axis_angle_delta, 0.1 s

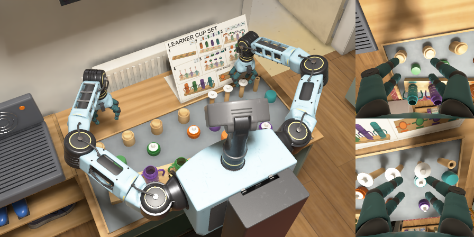R 531 -377 156, -1 1 -100, -17 -99 -1, 44, tips 19 -30 131, 19 30 131, -19 30 131, -19 -30 131. L 581 237 212, 0 0 -100, -18 -98 0, 60, tips 19 38 131, 19 -38 131, -19 -38 131, -19 38 131. Base. Camera -357 349 1403, 54 -24 -81, -45 -89 -3

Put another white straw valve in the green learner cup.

right position: 1.9 -2.3 -0.3; rotation: -0.71 -0.70 0.01 0.9; gripper: 4.4; thumb: 0.0 0.0 0.0; index: 0.0 0.0 0.0; middle: 0.0 0.0 0.0; ring: 0.0 0.0 0.0
left position: 0.0 0.0 0.0; gripper: 6.0; thumb: 0.0 0.0 0.0; index: 0.0 0.0 0.0; middle: 0.0 -0.1 0.0; ring: 0.0 0.1 0.0
base: 0.0 0.0 0.0
